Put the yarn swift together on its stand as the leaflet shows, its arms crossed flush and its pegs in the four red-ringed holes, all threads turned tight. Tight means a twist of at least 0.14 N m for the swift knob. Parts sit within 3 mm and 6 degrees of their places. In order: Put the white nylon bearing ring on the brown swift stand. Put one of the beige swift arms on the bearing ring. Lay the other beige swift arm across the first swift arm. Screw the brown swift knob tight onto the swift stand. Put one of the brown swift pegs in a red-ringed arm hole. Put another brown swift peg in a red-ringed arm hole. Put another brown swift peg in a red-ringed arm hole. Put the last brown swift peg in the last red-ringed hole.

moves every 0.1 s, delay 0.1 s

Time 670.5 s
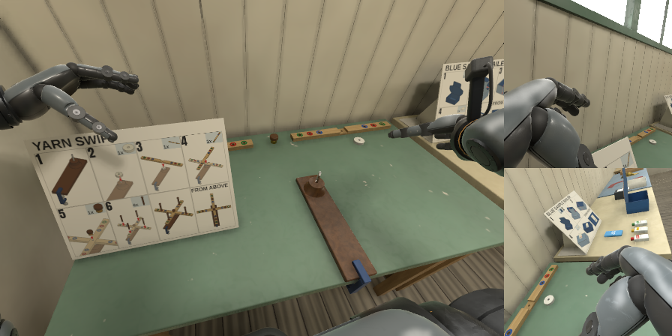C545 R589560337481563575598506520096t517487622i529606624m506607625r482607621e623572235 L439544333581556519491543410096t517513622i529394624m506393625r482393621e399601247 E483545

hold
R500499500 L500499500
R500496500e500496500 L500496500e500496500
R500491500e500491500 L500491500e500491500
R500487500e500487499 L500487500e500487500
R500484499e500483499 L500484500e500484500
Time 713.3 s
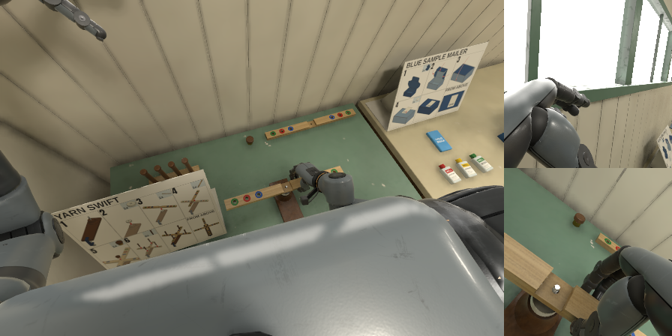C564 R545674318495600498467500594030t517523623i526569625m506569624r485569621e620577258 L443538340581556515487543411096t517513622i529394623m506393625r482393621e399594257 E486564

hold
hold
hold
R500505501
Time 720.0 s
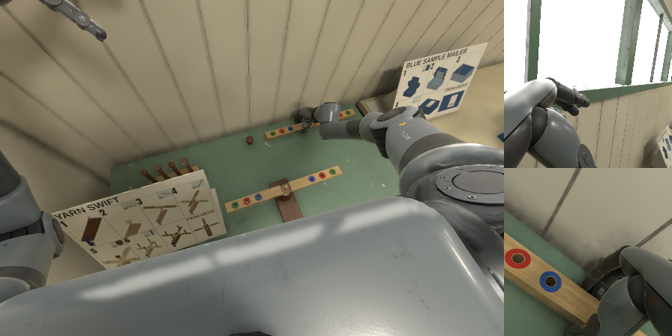C564 R561692400500600500468500595047t517515624i526578625m506578625r485579621e577585311 L443538340581556515487543411096t517513622i529394623m506393625r482393621e399594257 E486564

Rt500512500i499488500m500488500r501488500
Rt500504500i500496500m500496500r501494500
R501500499t501509498i500496499m500498499r500496500
Rt502525493i499489497m500495498r500496499
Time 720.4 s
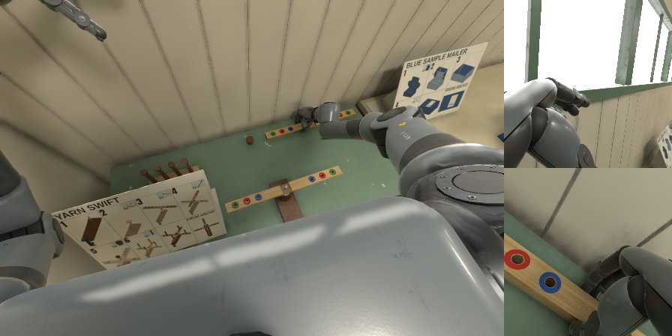C564 R561692400500600500468500595033t517521624i526571625m506571625r485570621e578585311 L443538340581556515487543411096t517513622i529394623m506393625r482393621e399594257 E486564

Rt504537486i498481494m500490496r500494498
hold
Rt504537486i498478493m500487496
Rt504536486
hold
R500499500t504535487i498480494m500488496
R500498500t504533488i498481494m500489496r500495499
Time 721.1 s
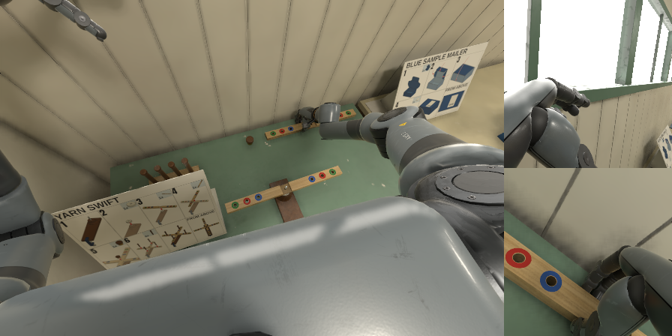C564 R561692400500600500468500595030t517524623i526570624m506570625r485570621e578585311 L443538340581556515487543411096t517513622i529394623m506393625r482393621e399594257 E486564

Rt503531489i499482495m500490497
Rt503530490
Rt503529490i499483495
hold
R500495500t503528491i499484496m500491497 L506509499499502501500t500495501i499505501m500506500r501506500
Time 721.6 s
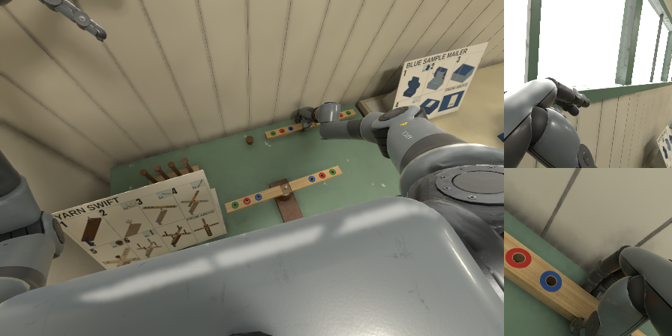C564 R561692400500600500468500595030t517524623i526570624m506570625r485570621e578585311 L443538340581556515487543411096t517513622i529394623m506393625r482393621e399594257 E486564

R500487500 L517526499497505502500t500489502i499511501m500511500r501511500
R499477497500500502500 L525539499496508502500t500490501i499512501m500512500r501512500
R497465491501500507500 L528542499496509503500t500488500i499512500m500512500r501512500
R495456485503500511500 L528541498496509503500t500489500i499511500m500512500r501512500
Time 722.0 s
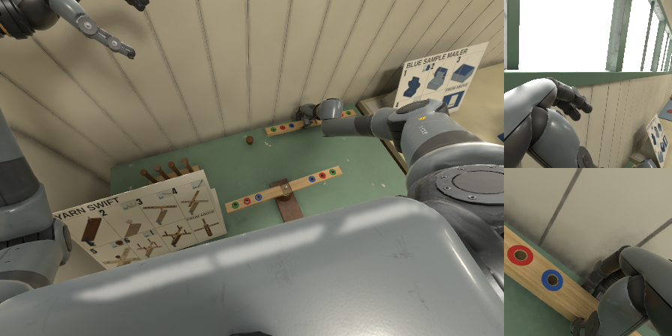C564 R560683398496600500469498595030t517524623i526570625m506570625r485570621e589578309 L452552340580559504477538410076t517500624i528408625m506407625r483407621e402598253 E486564

R493450480504500515500t503527492 L528541497496509503500t500495500i500499500m500502500r501506500
R491449476504501517500 L527542497496509503500t500489500i500506500m500504500r501506500
R489451475504501518500r500496499 L527541498496508503500t500498500i500502500r500502500
R488454475504501519500i499485496 L527542498496508503500t500497500i500503500m500505500r500502500
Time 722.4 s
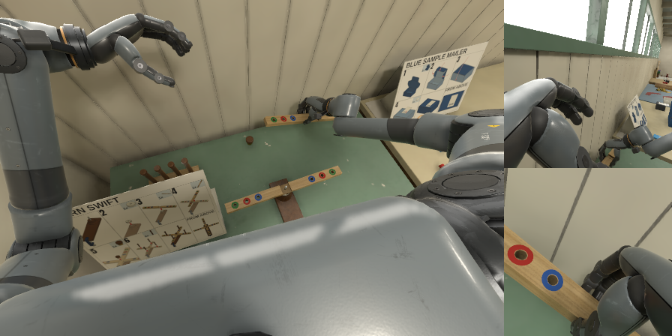C564 R556662389473596507472485595030t517523624i526570625m506570625r485570621e607572295 L464570339577562490464531412058t517489624i527415625m506414625r484416621e406603252 E486564

R489457475504501520500 L527542498496509503500t500494500i500503500m500502500r500501500
R489459475504501520500 L528542498496509503500t501481498i499510499m500504499
R489462475504501519500 L529542497496508503500t500499500i500500499m500501500
R489465475504502519500t503528491i499484496r500496499 L528539496496508503500t500507500i500498500e513506502
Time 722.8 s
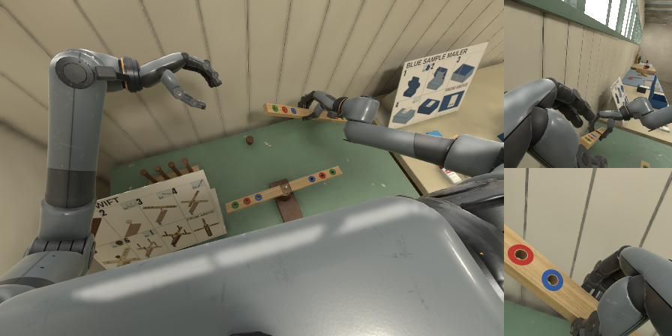C564 R550644379448585513479473594030t517523624i526570625m506570625r485570621e616573278 L476589337573565476451524416043t518479623i526421624m506418624r484417621e410605251 E486564

R488467474504502520500 L526536496496508503500e513505504
R488469475504502520500 L522530495497506503500
R488471476504502519500 L518524495498505502500
R488472476504502519500 L512515496499503501500
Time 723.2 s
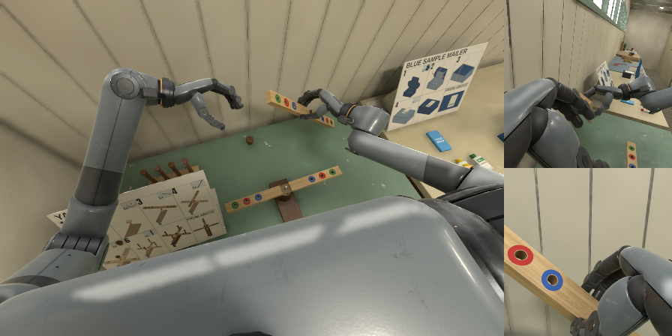C564 R545632370430569518489464593030t517523623i526570625m506570625r485570621e618578266 L485601335568565467443518420055t517489623i527417625m506417625r484417621e414607253 E486564

R487474475504503519500 L506507497499501501500
R487475475504503519500 L501501499
R487477476504502519500
R487479476504502519500
